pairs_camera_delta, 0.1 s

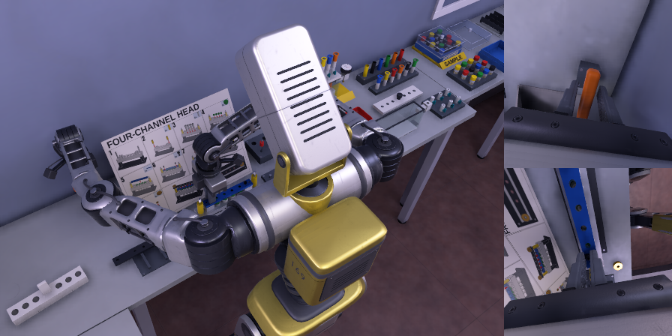R -120 83 1351, -3 65 76, 56 64 -52, 9. L -492 56 1401, -3 65 76, -56 -64 52, 32. Base. Camera 1216, 3 -65 -76

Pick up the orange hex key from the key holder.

R: position x=+0 y=+0 z=+0 rotation rx=+0.0 ry=-0.1 rz=+0.0 grip=-9 | L: position x=+3 y=-28 z=-35 rotation rx=+0.0 ry=+0.0 rz=-0.1 | base forward=+0 left=+0 turn_left=+0.0
